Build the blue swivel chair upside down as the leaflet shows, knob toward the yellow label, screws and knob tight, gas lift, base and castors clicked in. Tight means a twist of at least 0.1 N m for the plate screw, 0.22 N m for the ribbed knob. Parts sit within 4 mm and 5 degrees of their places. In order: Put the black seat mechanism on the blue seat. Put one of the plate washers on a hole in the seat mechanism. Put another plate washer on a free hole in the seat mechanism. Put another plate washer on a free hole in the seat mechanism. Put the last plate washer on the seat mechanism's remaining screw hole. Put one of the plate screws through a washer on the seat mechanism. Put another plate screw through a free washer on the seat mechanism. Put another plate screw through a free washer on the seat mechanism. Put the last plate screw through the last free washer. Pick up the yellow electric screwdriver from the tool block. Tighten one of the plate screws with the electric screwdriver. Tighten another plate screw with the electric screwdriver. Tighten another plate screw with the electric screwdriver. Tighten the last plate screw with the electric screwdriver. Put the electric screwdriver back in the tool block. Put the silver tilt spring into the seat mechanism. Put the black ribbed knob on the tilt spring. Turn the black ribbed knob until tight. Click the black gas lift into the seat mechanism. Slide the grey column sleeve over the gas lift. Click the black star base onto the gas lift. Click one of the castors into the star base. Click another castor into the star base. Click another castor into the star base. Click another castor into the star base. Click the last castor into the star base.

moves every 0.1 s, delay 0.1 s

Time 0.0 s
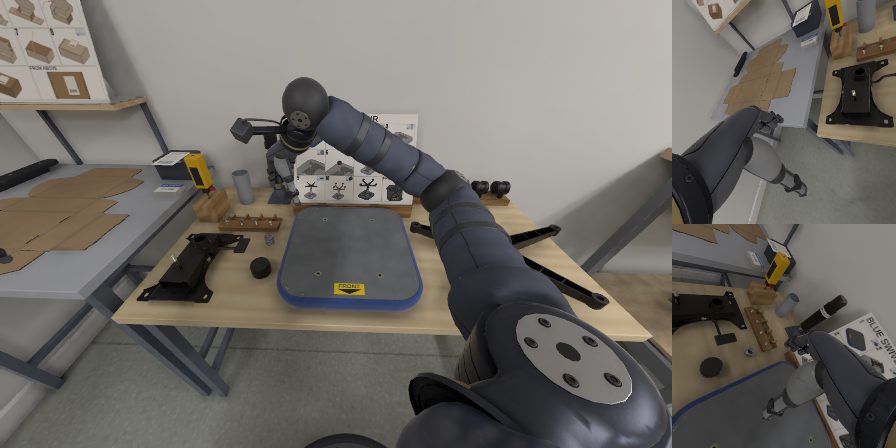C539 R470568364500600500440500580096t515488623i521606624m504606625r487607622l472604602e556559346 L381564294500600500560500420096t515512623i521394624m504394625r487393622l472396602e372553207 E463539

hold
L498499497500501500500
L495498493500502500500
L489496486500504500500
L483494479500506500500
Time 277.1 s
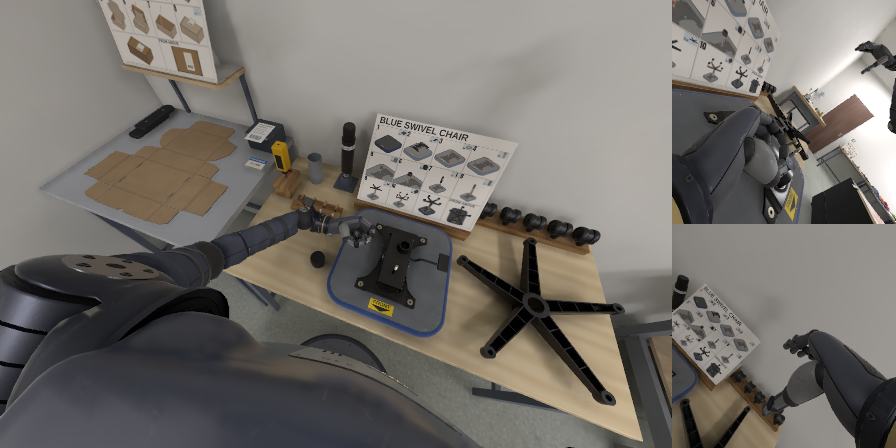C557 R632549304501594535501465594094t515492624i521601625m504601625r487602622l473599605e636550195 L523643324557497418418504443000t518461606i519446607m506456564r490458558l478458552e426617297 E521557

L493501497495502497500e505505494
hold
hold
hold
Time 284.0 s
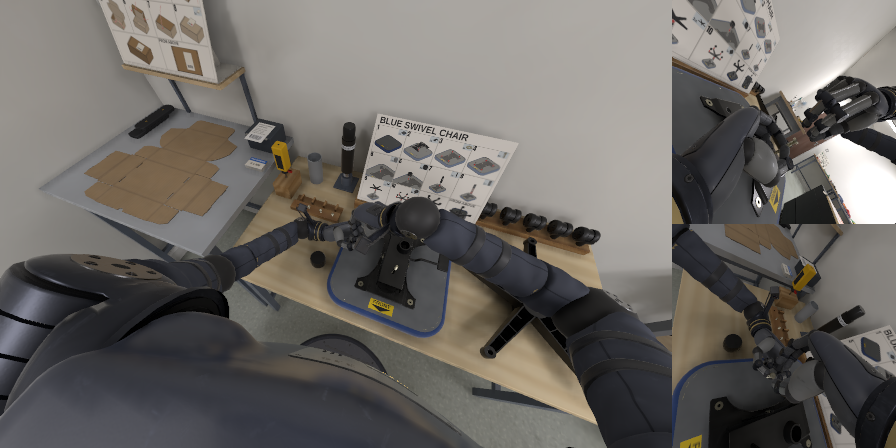C557 R519629323500600500444500583023t515528624i524566625m506566625r490540566l479539559e603595266 L520643323553477419417504444000t518462606i519447608m506456564r490458557l478458552e432621292 E521557

L500500499494500495500e514506493
L500500500496500496500
hold
L500500500499500500500
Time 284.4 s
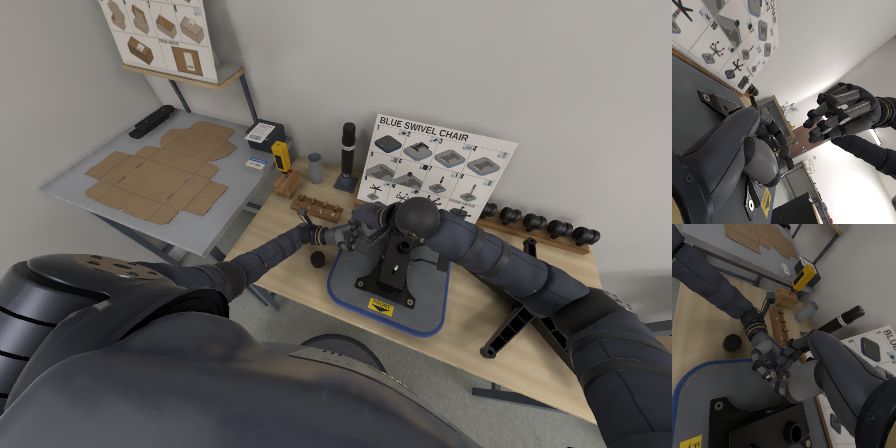C557 R519629323500600500444500583023t515528624i524566625m506566625r490540566l479539559e603595266 L520643323551466421418506444000t518462606i519447608m506456564r490458557l478458552e438624289 E521557

hold
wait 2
R500501500
R499503500
R499506500
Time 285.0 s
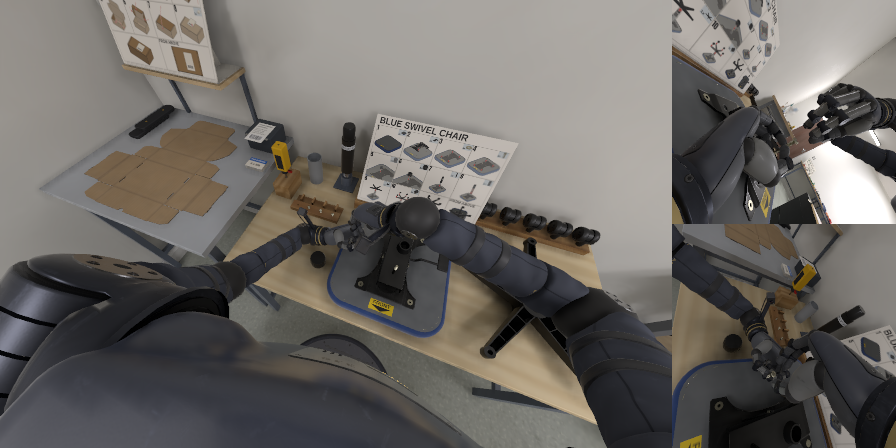C557 R519629323500600500444500583023t515528624i524566625m506566625r490540566l479539559e603595266 L520643323552466421418505444000t518462606i519447608m506456564r490458557l478458552e438624289 E521557

R499509500500501500500
R499510500
R500510500
R500509500 Lt499496498
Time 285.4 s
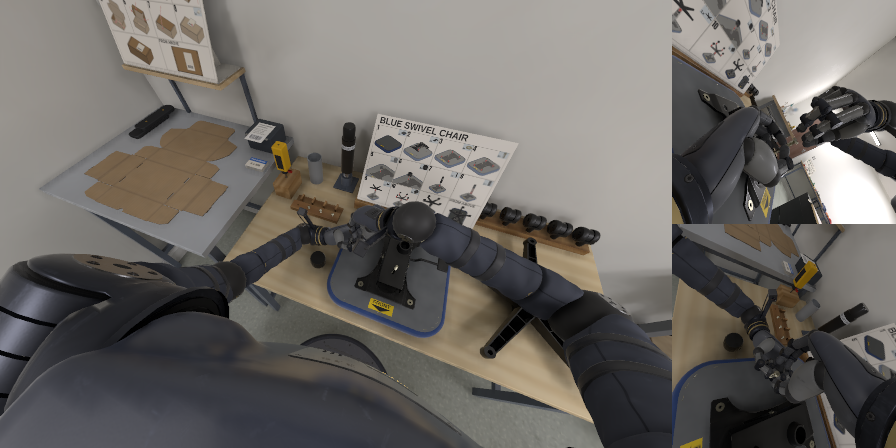C557 R518633323500600500445500584023t515528624i524566625m506566625r490540566l479539559e602597265 L520643323552466421418505444000t518462606i519447608m506456564r490458557l478458552e438624289 E521557

R500508500
R500505500
R500503500
hold
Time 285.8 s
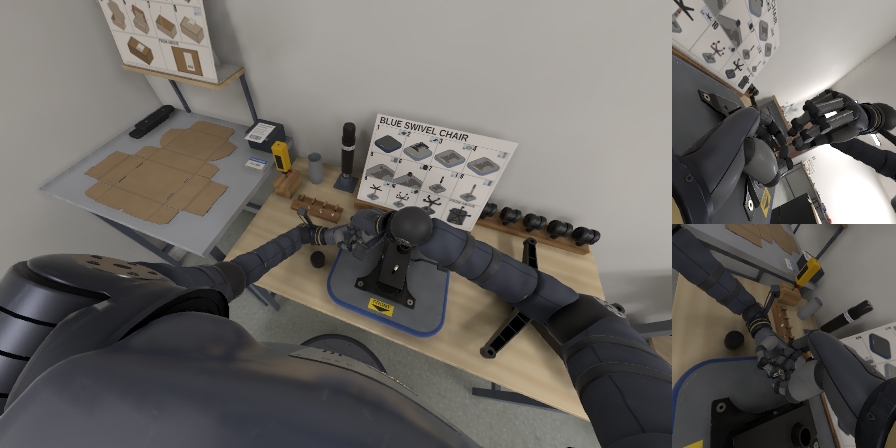C557 R518636323500600500445500584023t515528624i524566625m506566625r490540566l479539559e602598264 L520643323552466421418505444000t518462606i519447608m506456564r490458557l478458552e438624289 E521557

hold
hold
Rt500506500i500495500m500495500
hold
Rt500506500i500495500m500495500
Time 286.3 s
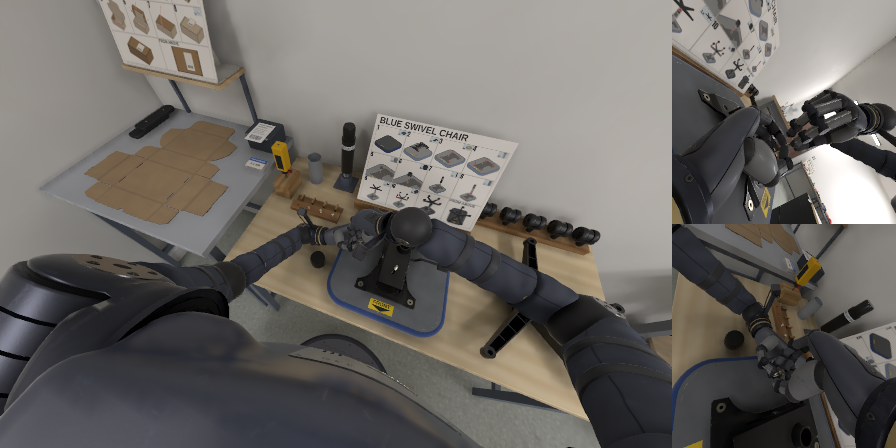C557 R518636323500600500445500584018t515530625i524563625m506563625r490540566l479539559e602599264 L520643323552466421418505444000t518462606i519447608m506456564r490458557l478458552e438624289 E521557

Rt500505500i500495500m500495500
Rt500505500i500495500m500495500
Rt500502500i499499500m500499500
Rt500503499i499499499m500499499r500500499l500500499
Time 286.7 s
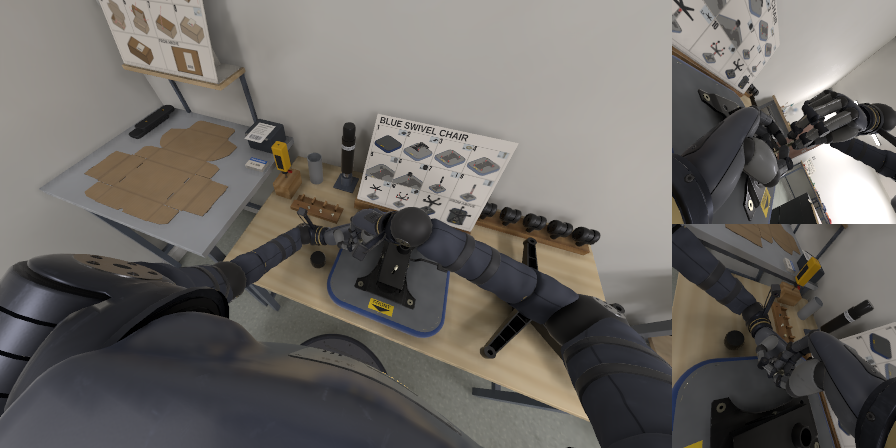C557 R518636323500600500445500584006t515536625i524557625m506558625r490540566l479539559e602599264 L520643323552466421418505444000t518462606i519447608m506456564r490458557l478458552e438624289 E521557

Rt500504499i500499500m500498499r500500498l500500498
Ri500498500r500500497
hold
Rt500502499l501500499
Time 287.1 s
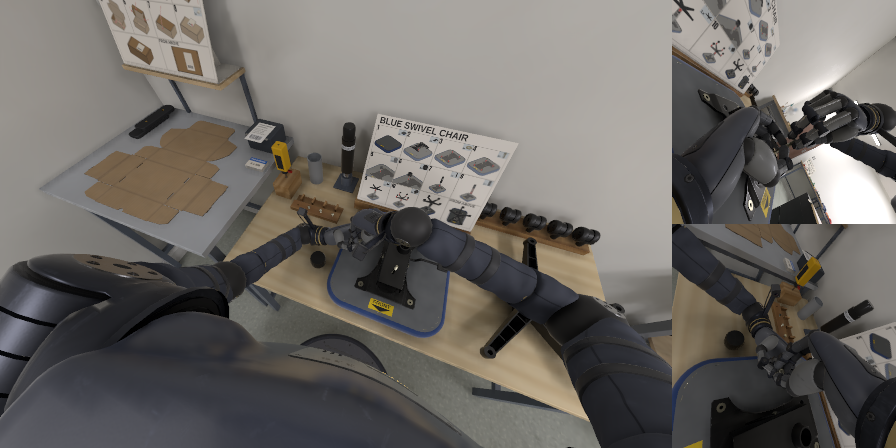C557 R518636323500600500445500584004t515538624i524556625m506558625r490540563l478539557e602599264 L520643323552466421418505444000t518461606i519447608m506456564r490458557l478458552e438624289 E521557

hold
hold
Lt500498499i501502499
Lt501500500i500501500
Lt500502500i500498500
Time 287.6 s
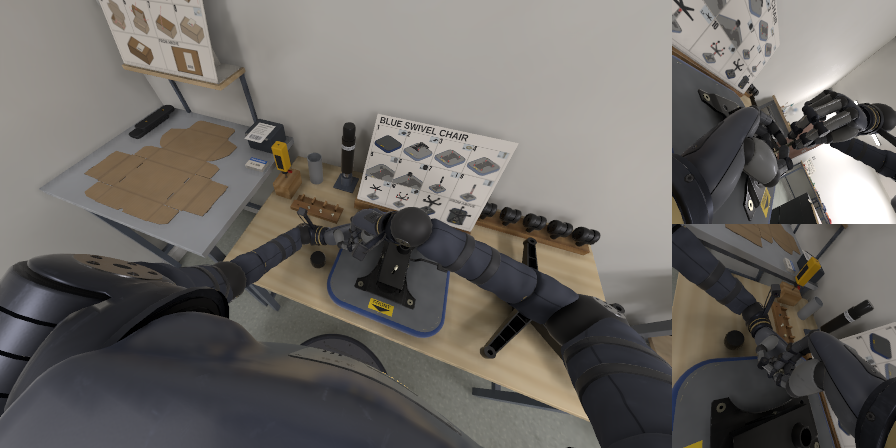C557 R518636323500600500445500584004t515538624i523556625m506558625r490540563l479539557e602599264 L520643323552466421418505444000t518462606i519447608m506456564r490458557l478458552e438624289 E521557

Lt500503500i499497500
Lt499505500i499495500
Lt500506500i499492500m500501504r500500503l500501502
Lt500504500m500500504r500500504l501503503
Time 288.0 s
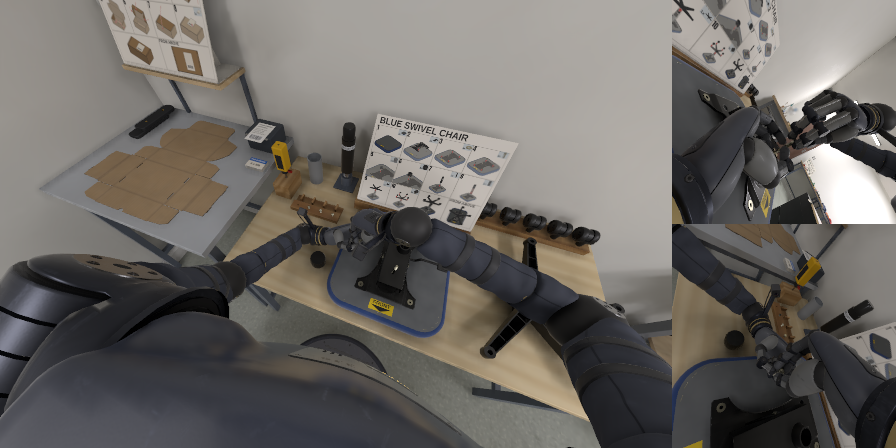C557 R518636323500600500445500584004t515538624i523556625m506558625r490540563l479539557e602599264 L520643323552466421418505444000t518464606i519444608m506456564r490458557l478458552e438624289 E521557

Lm500500503r500501504l500501503
Lm500500506r500500503
Lr500500502l500500502
Lm500501504r500500502
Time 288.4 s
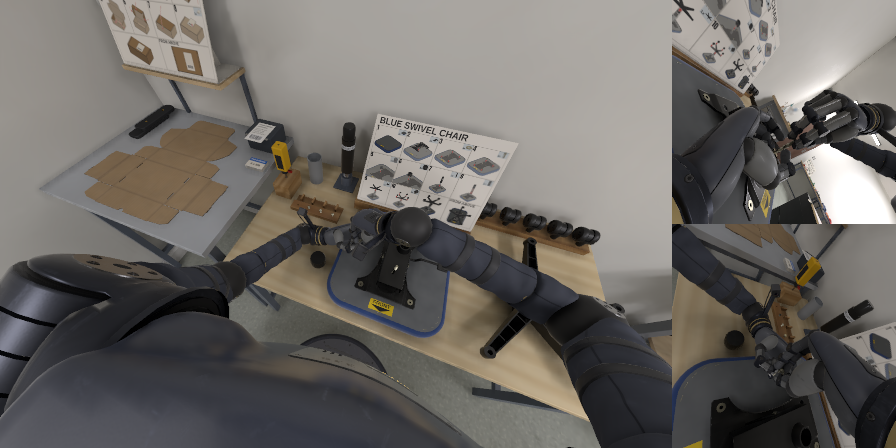C557 R518636323500600500445500584004t515538624i523556625m506558625r490540563l479539557e602599264 L520643323552466421418505444006t518468606i518437608m506456569r490458562l478460555e438624289 E521557

Lm500500502r500500502l501500502
hold
Lr500501501l500500502
Lr500501501
R500499500
R501497501 Lr500501501l501500501
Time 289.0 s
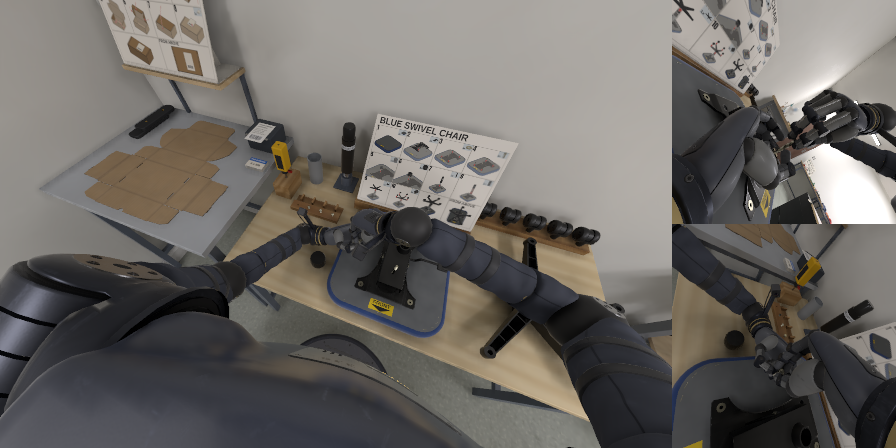C557 R518636323500600500445500584004t515538624i523556625m506558625r490540563l479539557e602599264 L520643323552466421418505444006t518469606i518437608m506457574r490459565l478460559e438624289 E521557

R501495501501500500500
R501493501 L499501502
R500492500 L496504506
R500491500 L493507511
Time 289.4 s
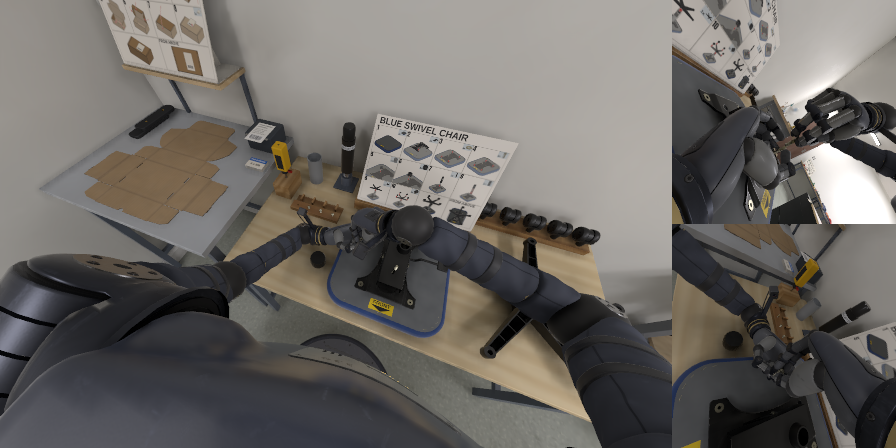C557 R518634324500600501445499584004t515538624i523556625m506558625r490540563l479539557e602598265 L519643323552466421418505444006t518469606i518437608m506457574r490460566l479460560e438624289 E521557

R500491500 L490511516
R500493500 L487515521
R500494500 L486516523
R500496500 L489512518
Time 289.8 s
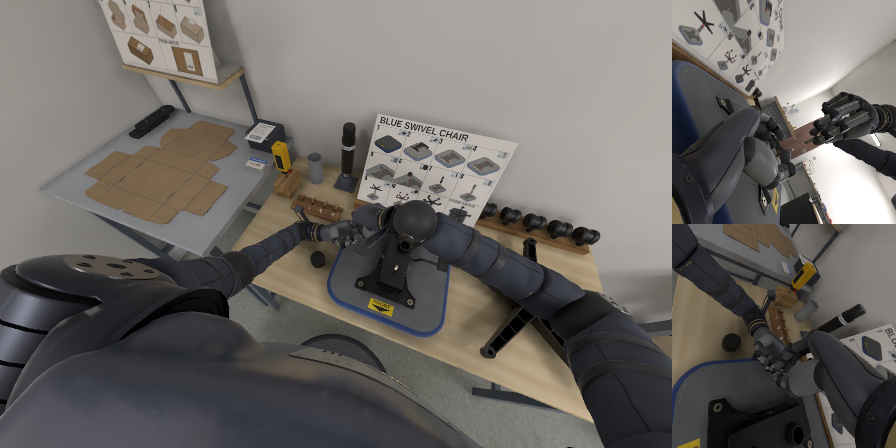C557 R519631324500600501445499584004t515538624i523556625m506558625r490540563l479539557e602597266 L515648330552466422418505443006t518469606i518437608m506457574r490460566l479460560e444621296 E521557

R500497500 L494506510
R500497500 Ll500501500
hold
hold
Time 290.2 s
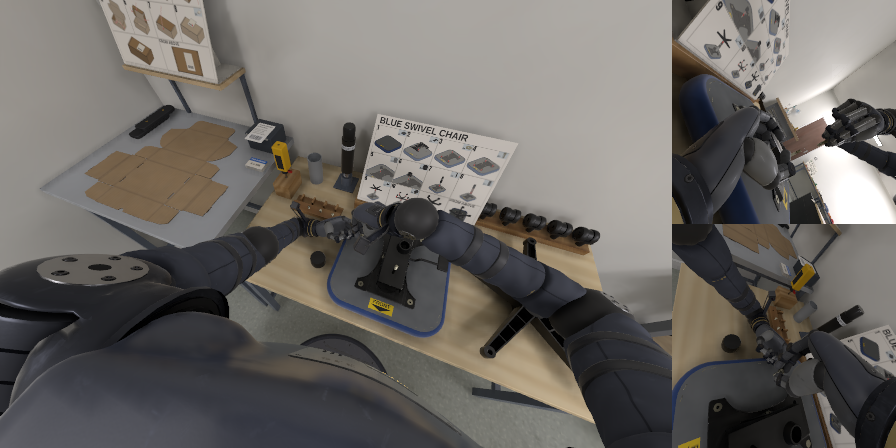C557 R518629324500600501445499584004t515538624i523556625m506558625r490540563l479539557e602596266 L512651335552466422418505443006t518469606i518437608m506457574r490460566l479461560e457614307 E521557

hold
hold
hold
L497498501501500500500
L493492501503500501500
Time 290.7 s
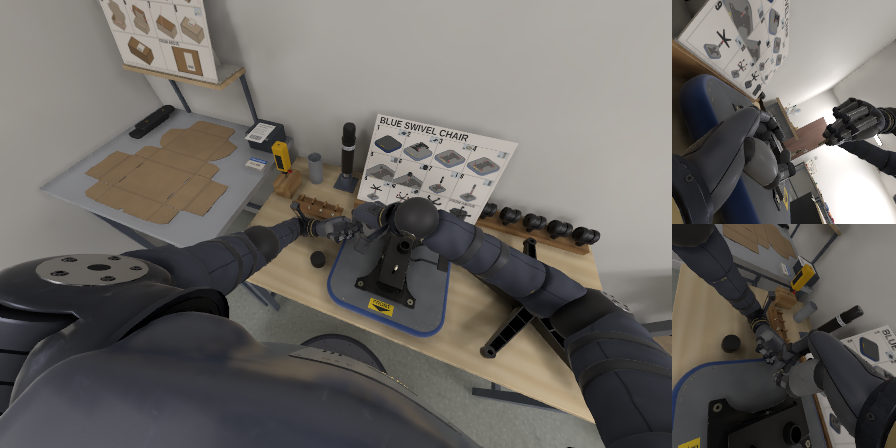C557 R518629324500600501445499584004t515538624i523556625m506558625r490540563l479539557e602596266 L512651335552467421418505443006t518469606i518437608m506457574r490460566l479461560e457614307 E521557

L487483502506499503500
L482476503509497505500
L478470505513496506500
L475467506515496507500
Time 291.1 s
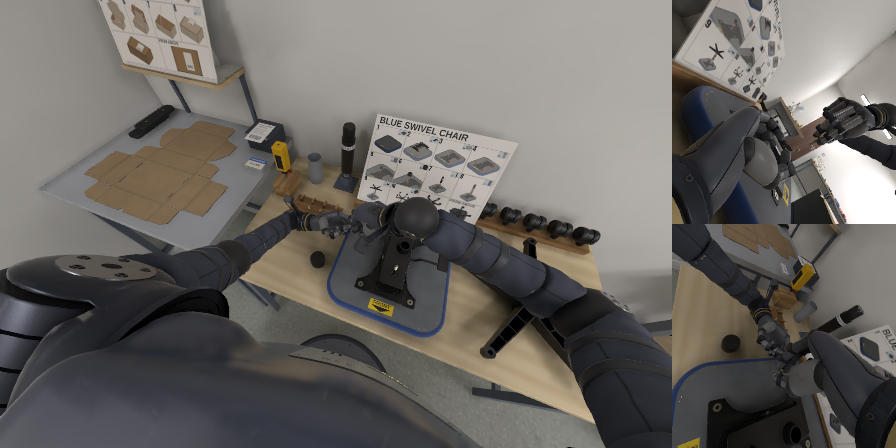C557 R518629324500600501445499584004t515538624i523556625m506558625r490540563l479539557e602596266 L507645336555477420418507443006t518469606i518437608m506457574r490460566l479461560e438619299 E521557

L475466507515496508500
L476468508515496509500
L479471510516495508500e461480499
L482474512516495508500
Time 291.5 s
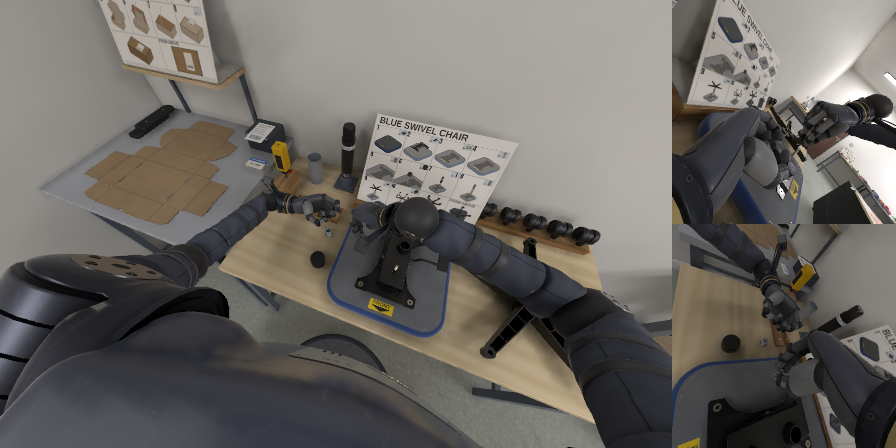C557 R518629324500600501445499584004t515538624i523556625m506558625r490540563l479539557e602596266 L497632339560502420421510440006t518469606i518437608m506457574r490460566l479461560e416613295 E521557

L484476513516495509500
L485476514516495509500
L486477513515495509500
L485478513515495509500
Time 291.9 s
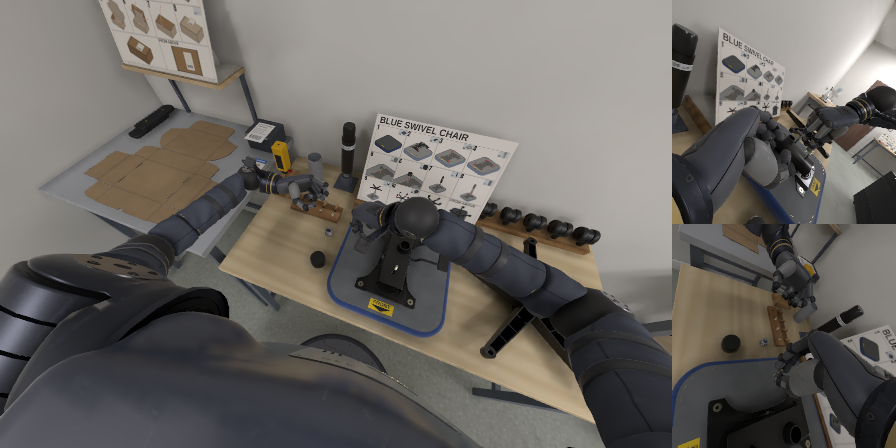C557 R518629324500600501445499584004t515538624i523556625m506558625r490540563l479539557e602596266 L489622345564530429424515437006t518469606i518437608m506457574r490460566l479461560e403604295 E521557

L484479514515494509500
L482480514515494509500
L480481514515494509500
L477481514515494509500
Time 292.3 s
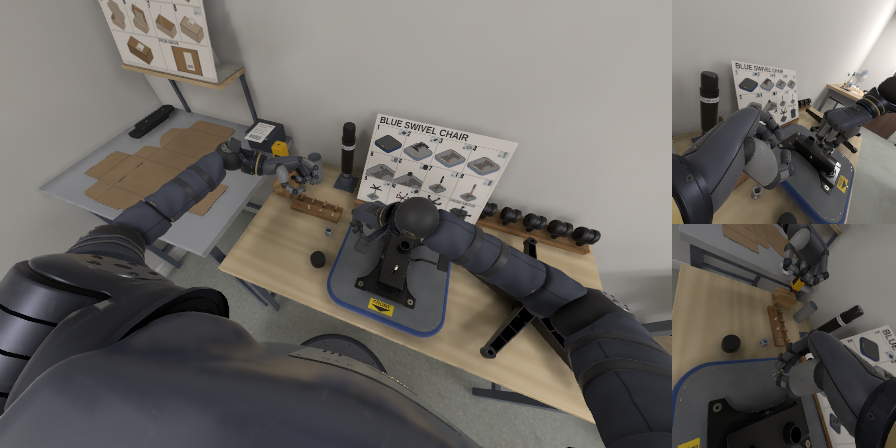C557 R518629324500600501445499584004t515538624i523556625m506558625r490540563l479539557e602596266 L482613352564553444427519435006t518469606i518437608m506457574r490460566l479461560e394595295 E521557

L476482514515494510500
L475482515515494510500e480470495
L476483515515493510500
L477484514515493510500
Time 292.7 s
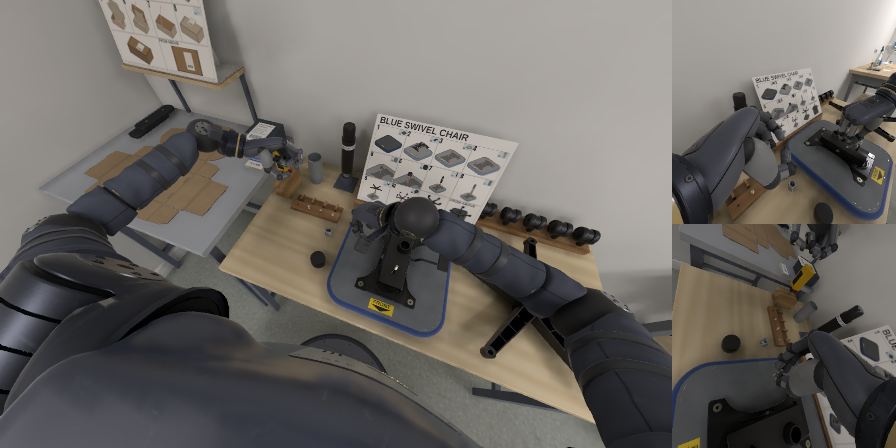C557 R518629324500600501445499584004t515538624i523556625m506558625r490540563l479539557e602596266 L472606359558573464430523433006t518469606i518437608m506457574r490460566l479461560e385583293 E521557

L479484512514493510500
L481484511514493510500
L484486509513493510500
L488488507511494509500
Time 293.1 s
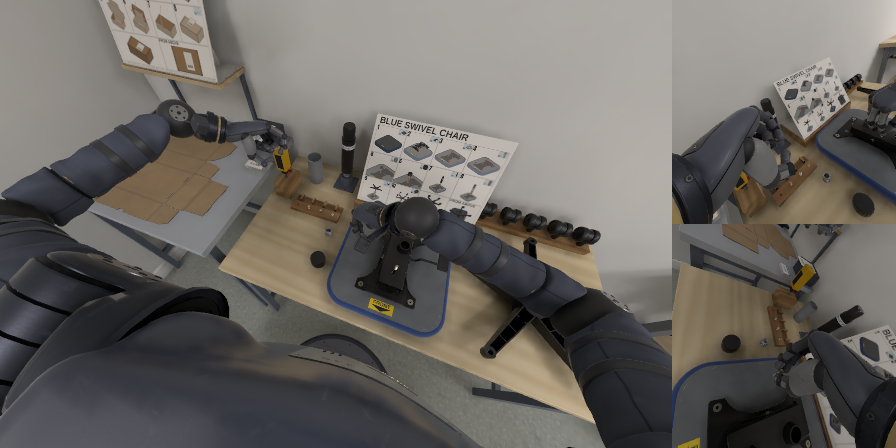C557 R518629324500600501445499584004t515538624i523556625m506558625r490540563l479539557e602596266 L462600365549587488433528431006t518469606i518437608m506457574r490460566l479461560e378569290 E521557

L490488506510494508500e492472492
L491487506511493509500e495493491
Re501497502 L490488506512493510500e497509490
L489488507512493509500e498513491
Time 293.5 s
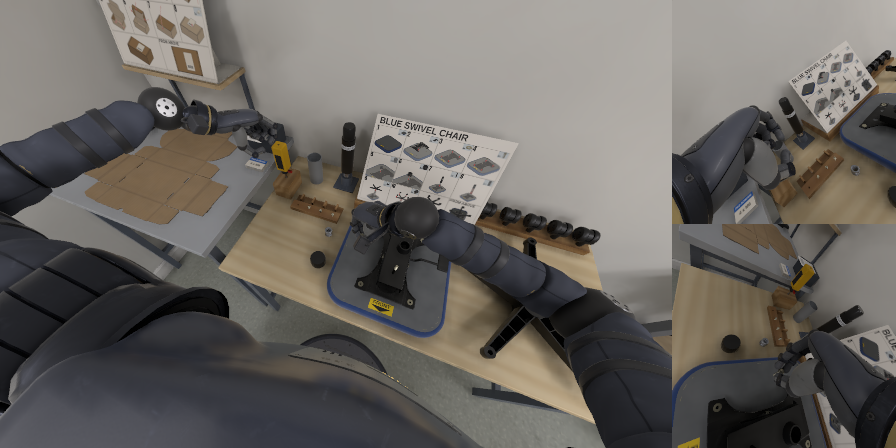C557 R518629324500600501445499584004t515538624i523556625m506558625r490540563l479539557e602596266 L456595369536593507436530429006t518469606i518437608m506457574r490460566l479461560e375559286 E521557

L490489507510494507500
L493492504507496505500
L496495502504497504500
L498498501
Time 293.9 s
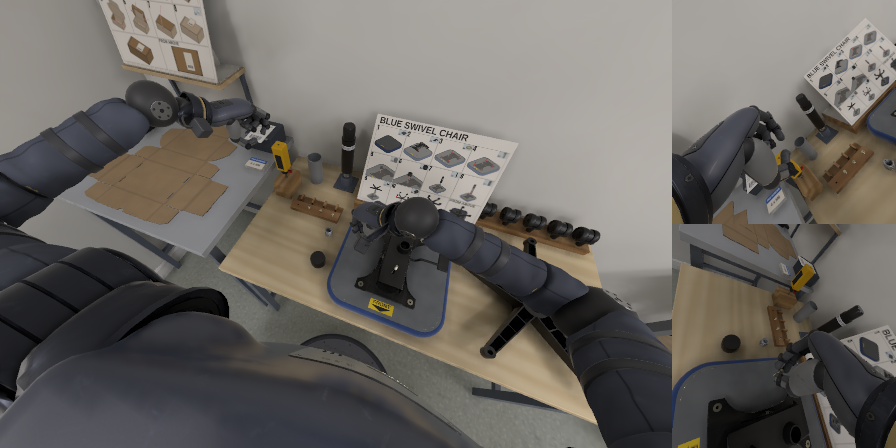C557 R518629324500600501445499584004t515538624i523556625m506558625r490540563l479539557e603595267 L452590372525594523439534429006t518469606i518437608m506457574r490460566l479461560e374563283 E521557

hold
hold
R505501501500502500500 L500500500
R513502504500504500500
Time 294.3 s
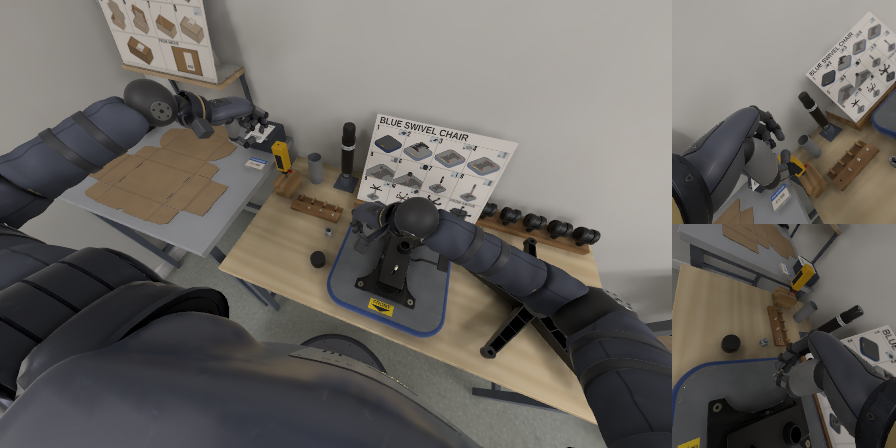C557 R519629324500600501445499584004t515538624i523556625m506558625r490540563l479539557e603595267 L451590372523594525439534428006t518469606i518437608m506457574r490460566l479461560e374564283 E521557

R523504507500507500500
R533506510501511501500
R542508512501513501500
R549509514501515501500
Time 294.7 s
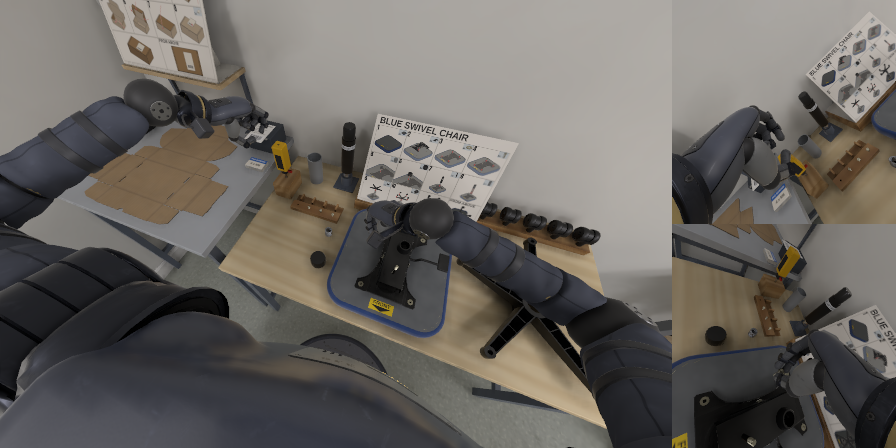C557 R530631328499600501457498590004t515538624i523556625m506558625r490540563l479539557e607595262 L451590372523594525439534428006t518469606i518437608m506457574r490460566l479461560e374563283 E521557

R551511515501516501500
R551514515502517501500
R550517515502517500500
R549519514502517500500e509500484
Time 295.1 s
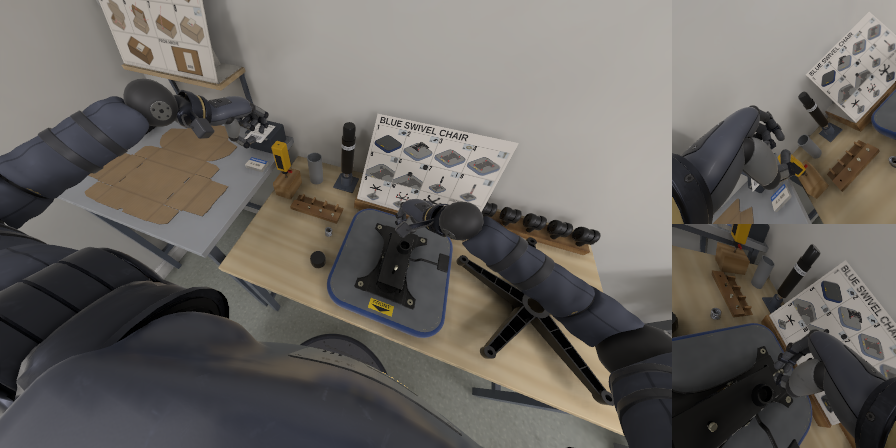C557 R552637334498600503480496598004t515538624i523556625m506558625r490540563l479539557e614595253 L451590372523594525439534428006t518469606i518437608m506457574r490460566l479461560e374563283 E521557

R545523513501516500500
R540527512501515500500
R531527509502512500500
R522524506502509500500
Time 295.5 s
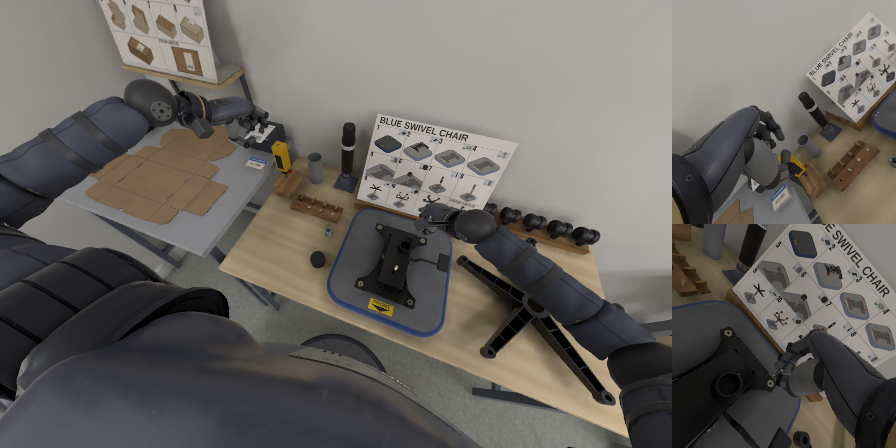C557 R570647340499600505503495600004t515538624i523556625m506558625r490540563l479539557e616597247 L451590372523594525439534428006t518469606i518437608m506457574r490460566l479461560e374564283 E521557

R513518503501506500500
R506512502
R502506501500501500500
R500502500
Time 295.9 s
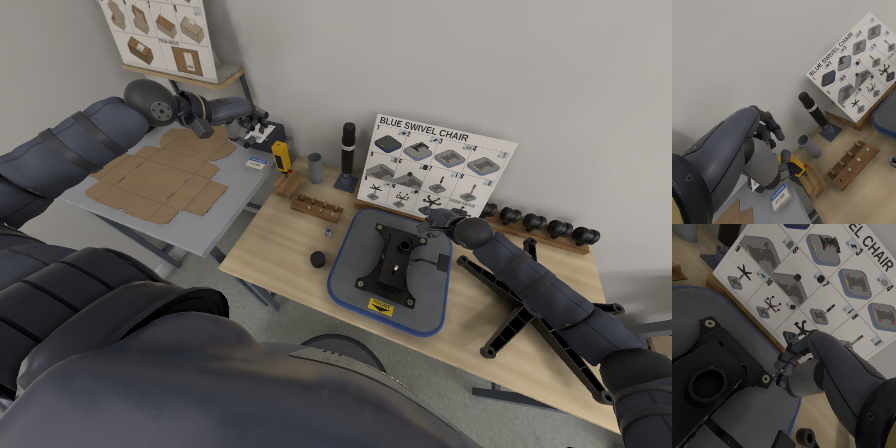C557 R576654342499600506510494599004t515538624i523556625m506558625r490540563l479539557e615600245 L451590372523594525439534428006t518469606i518437608m506457574r490460566l479461560e374564283 E521557

hold
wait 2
R499503500
R498508499
R498511499500500501500
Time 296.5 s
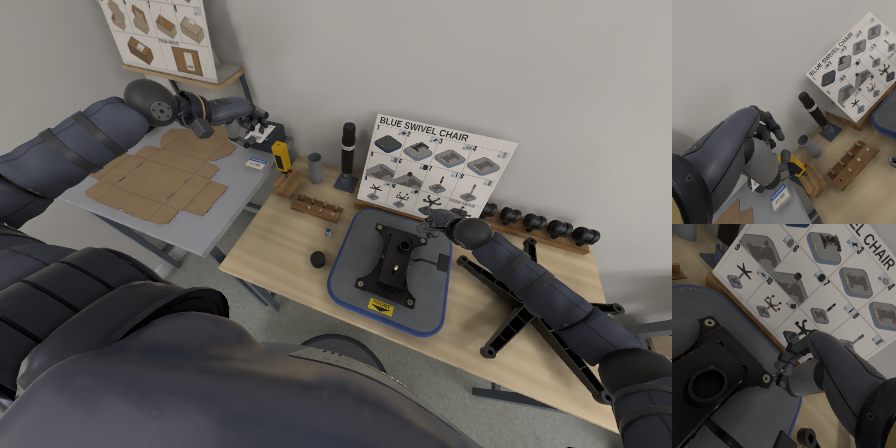C557 R575655342499600506510494599004t515538624i523556625m506558625r490540563l479539557e615600245 L451590372523594525439534428006t518469606i518437608m506457574r490460566l479461560e374564283 E521557

R498512499
R499509499
R500506499
hold
